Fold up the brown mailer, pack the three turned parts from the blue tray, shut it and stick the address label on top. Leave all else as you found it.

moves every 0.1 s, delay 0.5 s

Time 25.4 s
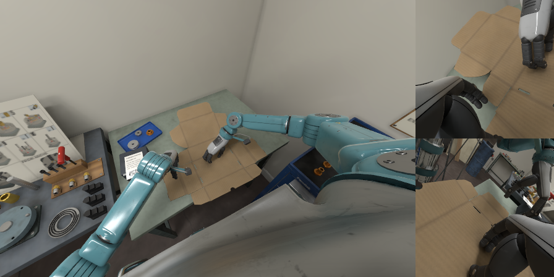C552 R509652338499600500413499450037t516523624i521575625m504575625e584577318 L464643320503600493523493403064t515491624i521413625m504413625e433608236 E474552

R558495503502485499500t500497500i500502500m500502500
R557496502503485499500t500492500i500508500m500508500
R557496502503486499500t500497500i500502500m500502500
R557496502502486499500t500493500i500506500m500506500
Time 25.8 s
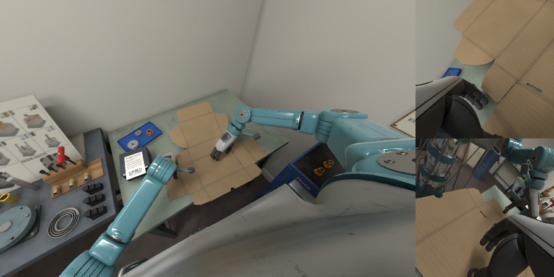C552 R523644339500600502420502440050t515515624i521580625m504580625e595570315 L462651321502600495530495405061t515491625i521415625m504415625e434609235 E474552

R555500502502486499500t500498500i500502500m500502500
R547513502502488499500t500493500i500507500m500507500
R535524502502491499500t500489500i500511500m500511500
R518525501
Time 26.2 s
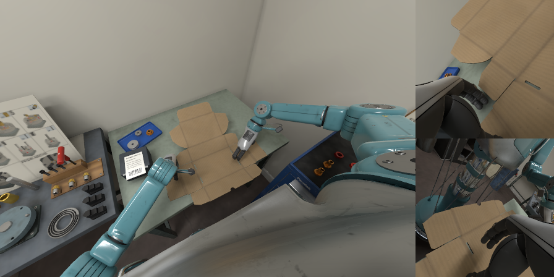C552 R547642340500600507434505425062t515509624i521585625m504585625e605562310 L462652321501600495530495405061t515491625i521415625m504415625e434609235 E474552

R506518500
R500509500
R499503500
hold
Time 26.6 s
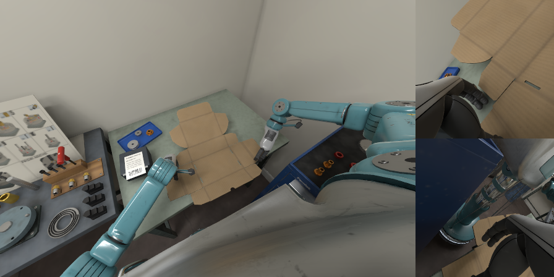C552 R568645341500600510448508415073t515503624i521591625m504591625e609560307 L462652321501600495530495405061t515491625i521415625m504415625e434609235 E474552

hold
R497500502 L501501498
R494500505 L503501496
R492500506 L504501495
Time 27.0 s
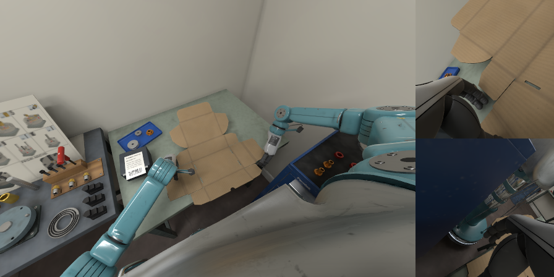C552 R571651341500599510451509414090t515494624i521599625m504599625e608563308 L462652321501600495530495405061t515491625i521415625m504415625e434609235 E474552

R492500506500499500500 L503501494
R490500508500497500500 L499501492499498500500
R486500510500496500500e487505510 L494501491499496500500e495502494
R482500512500495500500e484505512 L491501490500494500500m500501500
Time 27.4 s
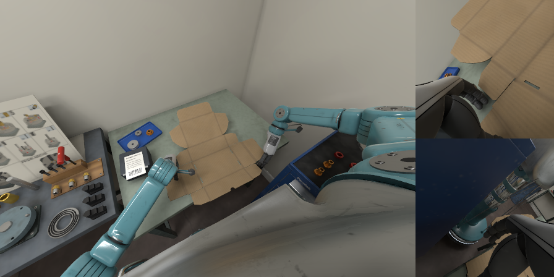C552 R570651342500599510450509414090t515494624i521599625m504599625e607563308 L463652320501600495530495405062t515491625i521415625m504414625e434609235 E474552

R480500514501495501500m497498500 L490501490500494499500
R478500515501496501500m493496501 L490501490499494500500
R476499515502497502500m490492501 L490501491499494500500
R475499516502497502500m487487502 L490501491500494500500
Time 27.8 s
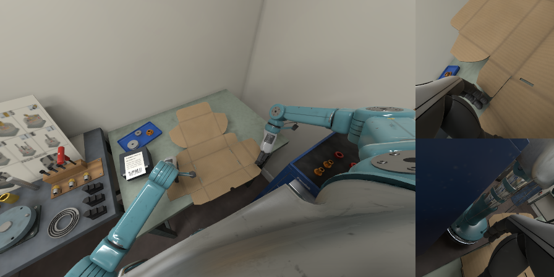C552 R567651344500600509454508412091t515494624i521599625m508601625e603565311 L462652317501600495532495405062t515491625i521415625m504414625e433610233 E474552

R474499517503499503500m485483502 L490501492500495500500
R476498516503502503500m483479503 L494501495500497500500
R479498514i495496501m481474503 L497501499
Ri494495501m480471502
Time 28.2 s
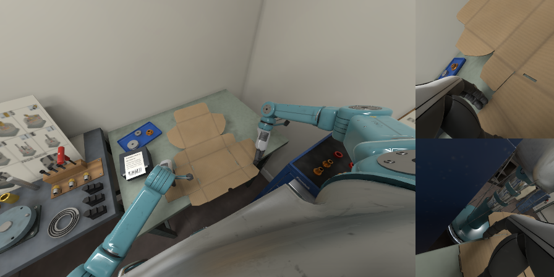C552 R561652348501600508466507406096t515495624i524600625m516611623e596568315 L458652313502600495541495409062t515492625i521415625m504415625e432611229 E474552

hold
Ri500500501m499496500 Lm500498500
Ri501501500m502507501
Rm505512501
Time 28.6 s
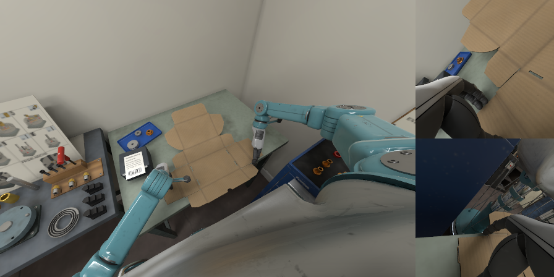C552 R555651351498600509470508405090t515495624i522600625m503598625e591570318 L456652310502600496545495411062t515492625i521415625m504415625e432612226 E474552

Rm505511500 L500501501
Rm502509500
Rm503507500 L501501500
Rm503506500
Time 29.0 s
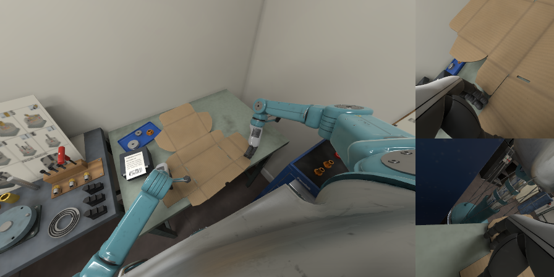C552 R555651352498600510466509406084t515494624i520599626m498588625e591570318 L456652310502600496545495411062t515492625i521415625m504415625e432612226 E474552

Rm503506500 Li501499500
hold
Lm499500501
R498499498500501500500m500503500 L501497501498503499500t500497500i500503501m500503501
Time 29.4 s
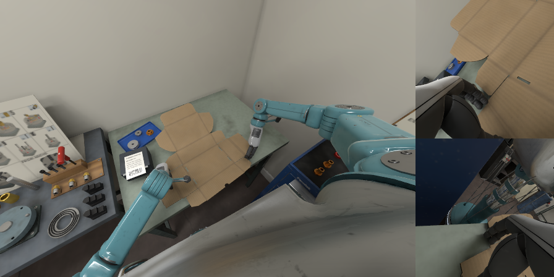C552 R555651352498600510465509407089t515494624i521599625m503597625e592570318 L456652310502600496545495411062t515492625i521415625m504415625e432612226 E474552

R488489492499505500500 L500483504492516498500t500495500i500504500m500501500
R476480486499510500500m499501500 L501470506487530499500t500492500i500506500m500502500
R464483480498515500500m499499500 L508471501486539502500t500491499i500506499m500503499
R457492477498517501500m499497500 L517480493488541504500t500491499i500507499m500505499
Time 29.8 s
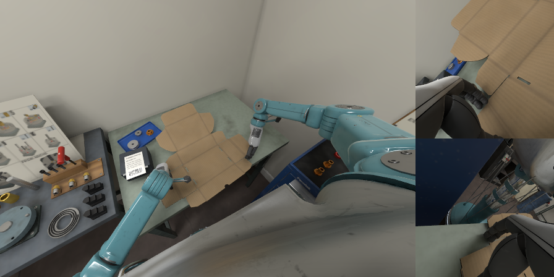C552 R555651352498600510465508407091t515494624i521599625m506601625e592570318 L456652310502600496545495411062t515492625i521415625m504414625e432612226 E474552

R453497476497518501500m499497500 L523488488489541506500t500501500i500501500m500501500
R453497475497518501500e496504501 L526491486490541507500m500502500e494487523
R452497475497518501500e495504502 L526492485491541507500m500502501
R453497476497519501500e493506502 L526492484491541507500t500501500i500501500m500503500
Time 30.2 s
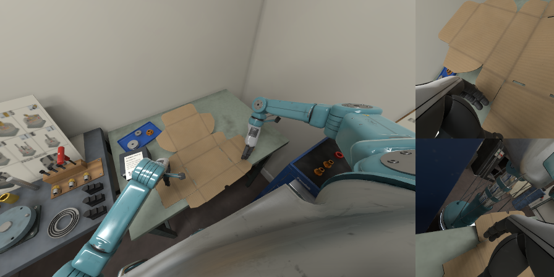C552 R547645346500600508453507412092t515494624i521599625m505602625e595568316 L458643311498598481511481402051t515484624i521420625m504417625e426607234 E474552

R453497476497519501500 L527493484491541507500t500497500i500502500m501500500
R455500476497518501500 L528494484492541507500t501491499i500506499m500501499e508485524
R460510478498515501500 L530496484493541507500t500497500i500501500m500501500e511485524
R468518483498512501500 L533498486495542507500t500493499i500505500m500504500
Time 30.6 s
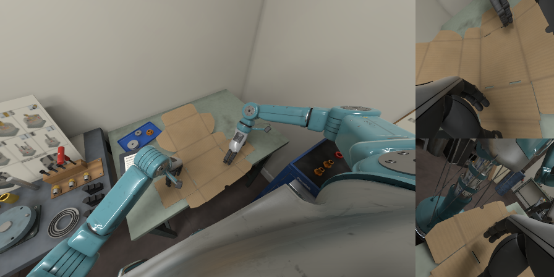C552 R527644336501600505432504426090t515494624i521599625m504600625e594570316 L467638305474593475458466416048t515484624i521422625m504420625e423602244 E474552

R482518491499507501500 L538501488498542506500t499503501i500499501m500502501e518482525
R495515497 L541504489501542506500t500499500i500501500m499500500e517475529
R500513500 L541507489502542506500t500503500i500499500m500501500e523477525
R500512500 L540511489501539505500m500502500e529488516
